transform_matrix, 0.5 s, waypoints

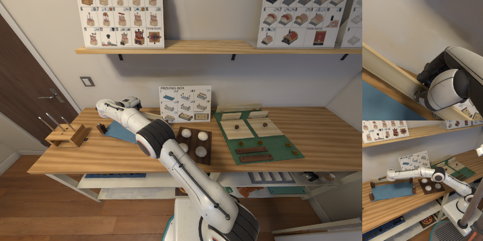R 732 507 1023, 32 -11 -94, 91 -23 34, 3, tips 21 52 177, 34 77 178, 8 76 177, -14 61 79, -31 59 72. Base. Head 0 44. Camera 24 159 1615, 72 0 -70, 0 -100 0
matrix: 0.257 0.910 0.324 0.732 0.966 -0.233 -0.111 0.507 -0.025 0.342 -0.939 1.023; gripper: 0.003; thumb: 0.021 0.052 0.177; index: 0.034 0.077 0.178; middle: 0.008 0.076 0.177; ring: -0.014 0.061 0.079; little: -0.031 0.059 0.072
base: 0.000 0.000 0.000
head: 0.001 0.767

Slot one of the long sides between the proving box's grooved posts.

matrix: 0.254 0.961 0.112 0.746 0.967 -0.250 -0.046 0.503 -0.016 0.120 -0.993 1.019; gripper: 0.001; thumb: 0.023 0.071 0.170; index: 0.032 0.069 0.175; middle: 0.008 0.066 0.173; ring: -0.014 0.062 0.079
